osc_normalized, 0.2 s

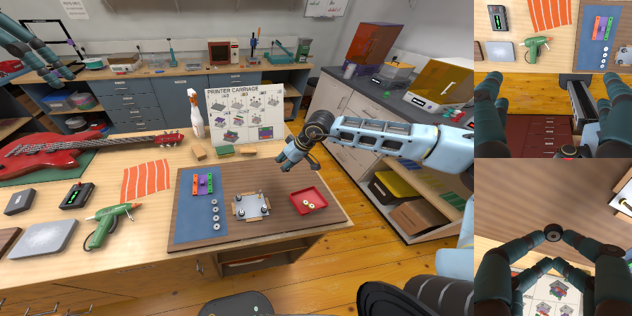R 513 -270 993, 27 11 -96, -41 91 -1, 18, tips 18 -16 131, 19 18 131, -19 6 128, -19 -7 128. L 476 303 1351, 0 0 -100, 0 -100 0, 112, tips 19 66 131, 19 -66 131, -19 -66 131, -19 66 131. Base. Head -10 45. Camera 134 -15 1446, 69 -12 -71, -17 -98 0

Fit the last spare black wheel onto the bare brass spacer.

[-0.099, 0.288, -0.004, 0.000, 0.000, 0.000, 0.94, 0.000, 0.000, 0.000, 0.000, 0.000, 0.000, 0.000, 0.000, 0.000, 0.000, 0.000, 0.000, 0.000, 0.002, -0.001, 0.000, 0.000, 0.000, -1.00, 0.000, 0.000, 0.000, 0.000, 0.000, 0.000, 0.000, 0.000, 0.000, 0.000, 0.000, 0.000, 0.000, 0.000, 0.000, 0.000, 0.000]
